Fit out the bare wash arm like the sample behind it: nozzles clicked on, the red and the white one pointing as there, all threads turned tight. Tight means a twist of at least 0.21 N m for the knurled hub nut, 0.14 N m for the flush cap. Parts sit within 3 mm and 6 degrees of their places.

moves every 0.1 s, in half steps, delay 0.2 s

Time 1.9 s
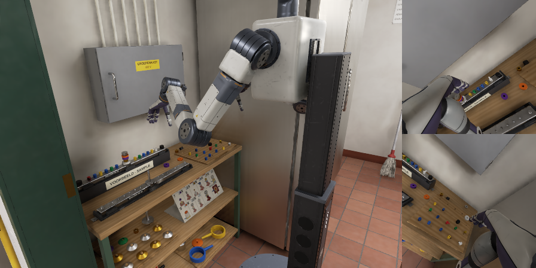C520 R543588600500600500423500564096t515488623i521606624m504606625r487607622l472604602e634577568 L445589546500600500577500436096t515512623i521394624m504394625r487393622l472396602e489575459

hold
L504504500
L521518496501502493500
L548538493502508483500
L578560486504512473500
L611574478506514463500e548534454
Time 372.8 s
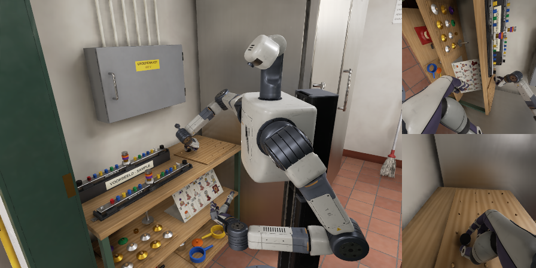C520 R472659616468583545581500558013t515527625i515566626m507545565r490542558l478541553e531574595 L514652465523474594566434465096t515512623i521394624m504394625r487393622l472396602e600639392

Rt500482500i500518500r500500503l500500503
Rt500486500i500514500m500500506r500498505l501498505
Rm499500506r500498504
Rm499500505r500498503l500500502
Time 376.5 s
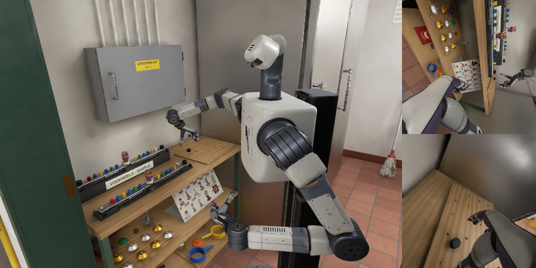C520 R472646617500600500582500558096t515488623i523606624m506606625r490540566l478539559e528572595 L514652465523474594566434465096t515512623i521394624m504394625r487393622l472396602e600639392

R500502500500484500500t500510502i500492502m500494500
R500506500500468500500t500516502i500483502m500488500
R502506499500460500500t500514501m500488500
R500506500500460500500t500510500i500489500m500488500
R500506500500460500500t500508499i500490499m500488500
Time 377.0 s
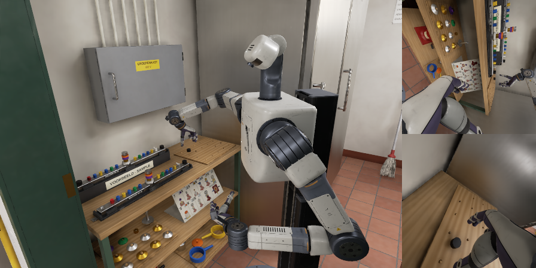C520 R472647616500600500570500572076t515502625i523591626m506596625r490540566l478539559e532571595 L514652465523474594566434465096t515512623i521394624m504394625r487393622l472396602e600639392

R500508500500460500500t500510500i500490500m500488500
R500508500500460500500t500511500i500495500m500488500
R500506500500460500500t500504500i500495500m500495500
R500506500500460500500t500502500m500496500
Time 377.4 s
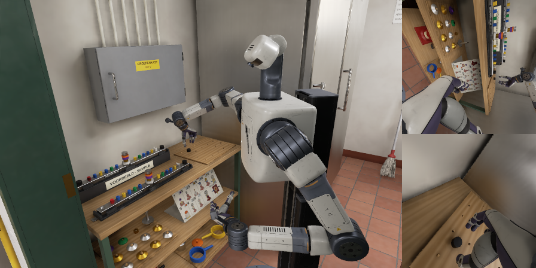C520 R472648616500600500546500589052t515513625i523580626m506581625r490540566l478539559e537570596 L514652465523474594566434465096t515512623i521394624m504394625r487393622l472396602e600639392

R500508500500462500500t500499500i500499500m500499500
R500508500500462500500t500505499i500498500m500496499r500500499l501500499
R498506501498460501500t500502500i500499500m500499500r500500501l501500500e530496502
R501506502500460500500t500507499i500496499m500496499r500500499l501500499
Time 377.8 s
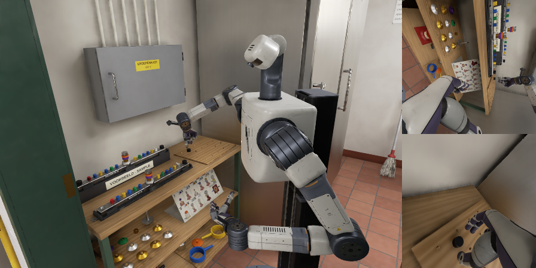C520 R472650616500600500520500598046t515516625i523577625m506577625r490540566l478539559e542568597 L514652465523474594566434465096t515512623i521394624m504394625r487393622l472396602e600639392

R500506500500460500500t500499500i501500500m500501500r500500501l500500501
R500506500500460500500t500499500e531494499 Le500498500
R500508500500460500500
R500508500499460503500
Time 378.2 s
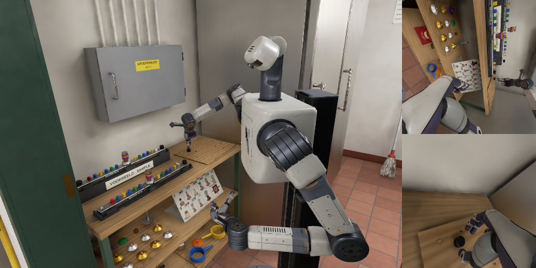C520 R472651617501600500491500600043t515518624i524576625m506576625r490540566l479539559e549567597 L514652465523474594566434465096t515512623i521394624m504394625r487393622l472396602e600640392

R501508502500460500500
R500506500500462500500
R500506500500464500500
R500504500498474501500
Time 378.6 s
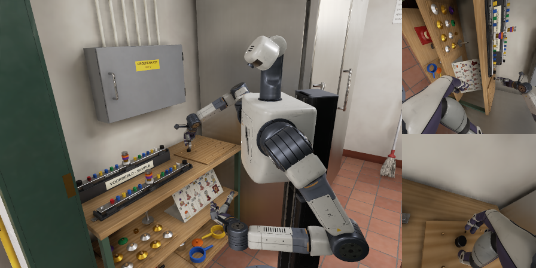C520 R471652617500600500463500593044t515518624i524576625m506577625r490540566l478539560e554565597 L514652465523474594566434465096t515512623i521394624m504394625r487393622l472396602e600639392

R501502502498486501500
hold
R500500500
hold
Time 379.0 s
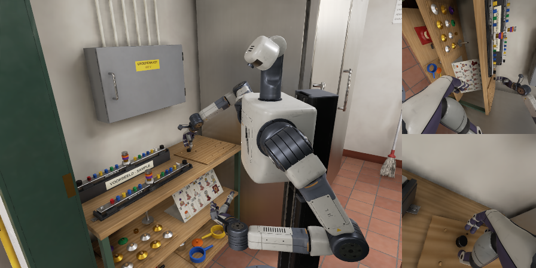C520 R472653617500600500451500587044t515518624i524576625m506577625r490540566l478539560e557564596 L514652465523474594566434465096t515512623i521394624m504394625r487393622l472396602e600639392

hold
R499516503t500505500i499495500m500496500
R498530505
R498532505i500495500m500496500
R499522503t500504500i500495500m500496500
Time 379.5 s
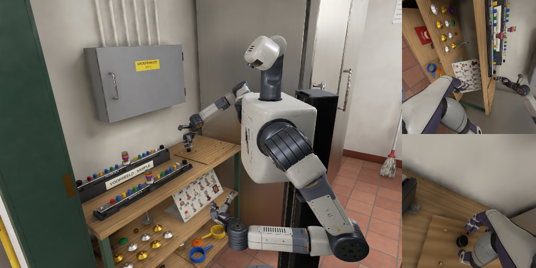C520 R471656617500600500452500587037t515521624i523573625m506574625r490540566l478539560e555564597 L514652465523474594566434465096t515512623i521394624m504394625r487393622l472396602e600639392

R500512500i500495500m500496500
Rt500504500i500495500m501496500
Rt500504500i500495500m501496500
Rt500504500i500495500m500496500
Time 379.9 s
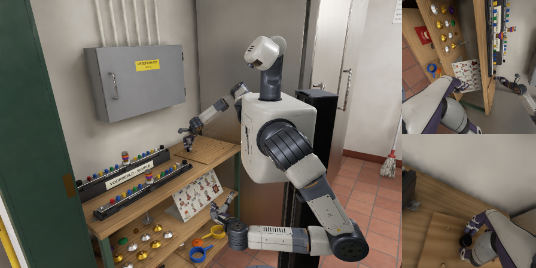C520 R471659618500600500451500587028t515525624i524567625m506569625r490540566l478539560e553565597 L514652465523474594566434465096t515512623i521394624m504394625r487393622l472396602e600639392

Rt500504500i500495500m500496500
R500500500t500499500i500499500m500496501
Rm500496501
Rt500506499i500497499m500499499r500500499
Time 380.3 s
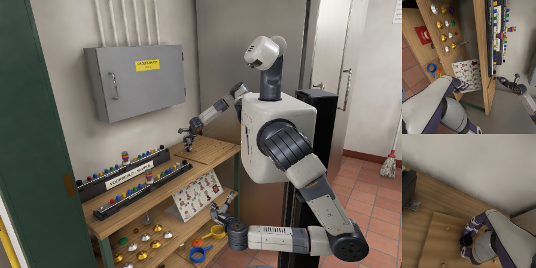C520 R471659618500600500451500587022t515527625i524563626m507565625r490540566l478539560e553565597 L514652465523474594566434465096t515512623i521394624m504394625r487393622l472396602e600639392

Rt501513497i499494498m500498498r500500497l500500498
Rt500512497l501500497
Rt501511497i499494498m500496498r500500497
Rm499495498r500500497l501501497
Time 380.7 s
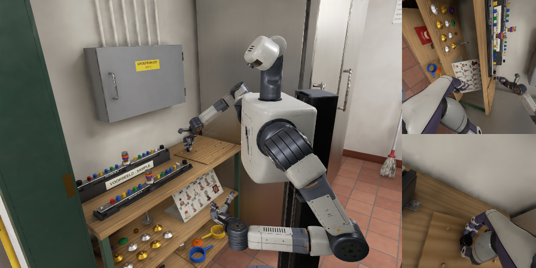C520 R471659618500600500451500587019t515529624i524562625m507565625r490540564l478539558e553565597 L514652465523474594566434465096t515512623i521394624m504394625r487393622l472396602e600639392

Ri499493498r500500497
R500494500t501511497r500500497l500500498
R500482500m500495498r500501497l500500498
R495470491500506500500
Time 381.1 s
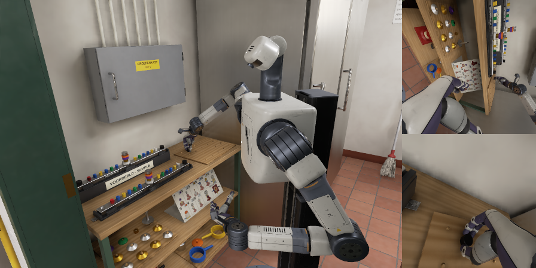C520 R471659618500600500451500587019t515529624i524562625m506564625r490540561l479540555e553565597 L514652465523474594566434465096t515512623i521394624m504394625r487393622l472396602e600639392

R489464474500518500500r500501497l500501498
R480466458502530499500
R475472448502536499500r500501498l500501498
R473476444500540500500t502513497i498492498m500494498
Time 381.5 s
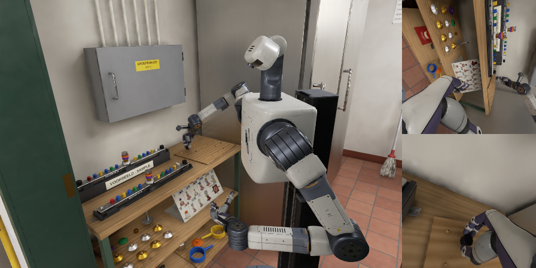C520 R469652613500600500462500592019t515529624i524562625m506564625r490541557l478541553e553565597 L514652465523474594566434465096t515512623i521394624m504394625r487393622l472396602e600639392

R473478444500540500500t502514496m500493497r500501499
R473478444500540500500r499501499
R475480443500540500500i499491497
R475482443499540498500m500494498
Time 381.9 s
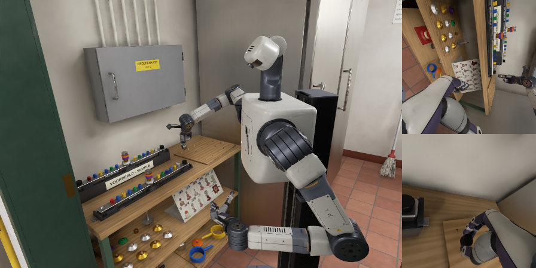C520 R464647601499600500490500599018t515529624i523562625m506564624r490542556l478542551e542569597 L514652465523474594566434465096t515512623i521394624m504394625r487393622l472396602e600639392

R473484444499540498500e427510491
R475488448500538500500e429508485
R477490451500534500500e435506484
R485494463499526498500
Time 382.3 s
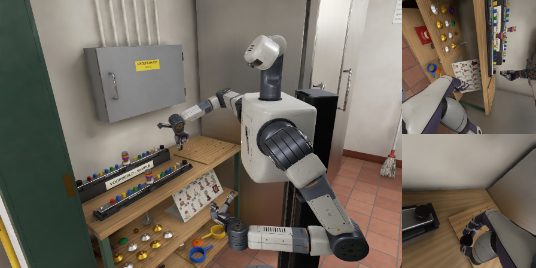C520 R459644590499600500518500598018t515529624i524561625m506564625r489542556l478542551e528571594 L514652465523474594566434465096t515512623i521394624m504394625r487393622l472396602e600639392

hold
R498500496
R501500502500500500500
hold
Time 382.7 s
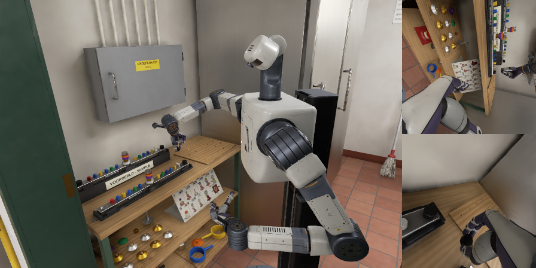C520 R457643585500600500529500596018t515529624i524561625m506564625r489542556l478542551e522572593 L514652465523474594566434465096t515512623i521394624m504394625r487393622l472396602e600639392

B501500500
B505505500
B513514500
B522524500
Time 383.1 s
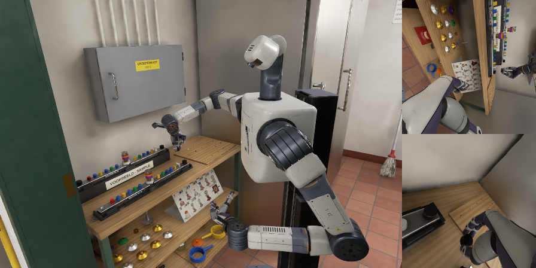C520 R456643585500600500529500596018t515529624i524561625m506564625r489542556l478542551e521572592 L513652465523475594567434466096t515512623i521394624m504394625r487393622l472396602e599639391

B530533501
B537539501
B541543501
B542545501
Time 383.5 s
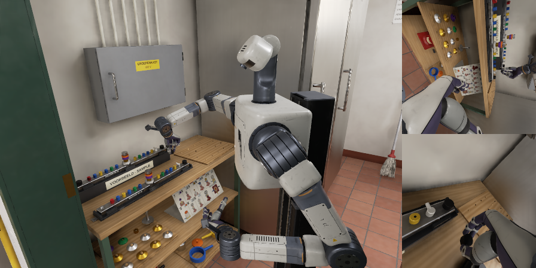C520 R444643570500600500529500596018t515529624i524561625m506564625r489542556l478542551e509572578 L502652450523474594567434466096t515512623i521394624m504394625r487393622l472396602e588639378

B541544501
B538540500
B532534500
B525526501
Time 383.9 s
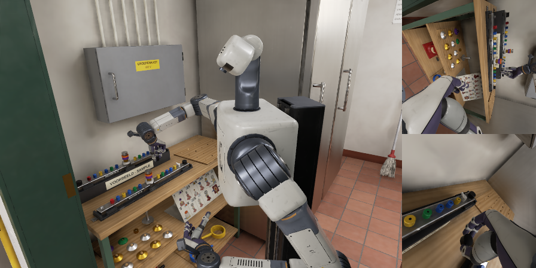C520 R425643547500600500529500596018t515529624i524561625m506564625r489542556l478542551e492572557 L483652427523474594566434466096t515512623i521394624m504394625r487393622l472396602e571639357

B516517501
B507508500
hold
hold
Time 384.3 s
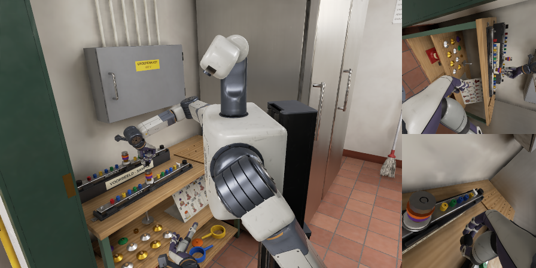C520 R419643540500600500529499596018t515529624i524561625m506564625r489542556l478542551e484572548 L477653420523474594566434466096t515512623i521394624m504394625r487393622l472396602e564639348

hold
hold
hold
hold
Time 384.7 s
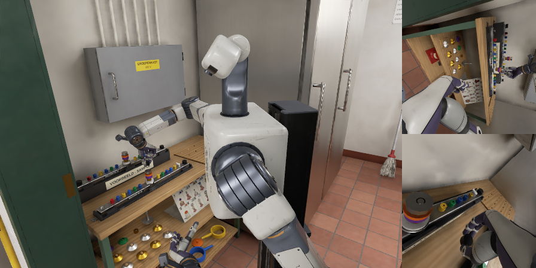C520 R419643541500600500529500596018t515529624i524561625m506564625r489542556l478542551e484572549 L478652421523474594567434466096t515512623i521394624m504394625r487393622l472396602e564639349

hold
R491496478500516500500
R479492455500532500500
R472490442500540500500
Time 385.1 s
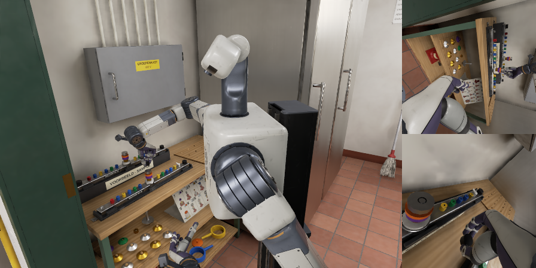C520 R419642539500600500533500594018t515529624i524561625m506564625r489542556l478542551e483572548 L478652421523475594567434466096t515512623i521394624m504394625r487393622l472396602e564639348

R473492444500540500500
R476494445500540500500
R476494445500540500500e439502466
R476494445499540498500e441488465
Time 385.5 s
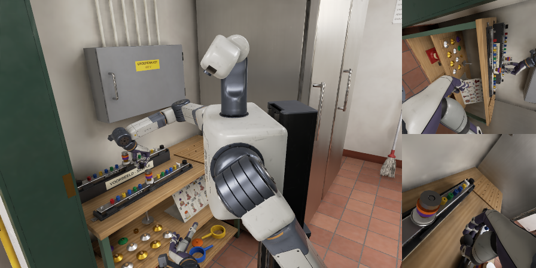C520 R413641528500600500558500581018t515529624i524561625m506564625r489542556l478542551e470575542 L477652421523474594567434466096t515512623i521394624m504394625r487393622l472396602e564639348

R476496445499540498500e442482463
R476498445500540500500e447480463
R476498445500538500500e451478462
R474498446500540500500e452478460
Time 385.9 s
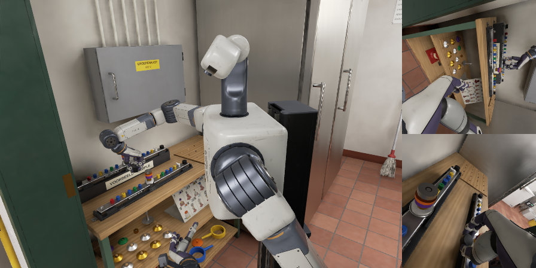C520 R409640516500600500579500561018t515529624i524561625m506564625r489542556l478542551e458572534 L477652421523474594567434466096t515512623i521394624m504394625r487393622l472396602e564639348

R474500446498540501500e455476461
R476502445500540500500e459480461
R476502445500538500500e462490461
R473504444500540500500e466500461
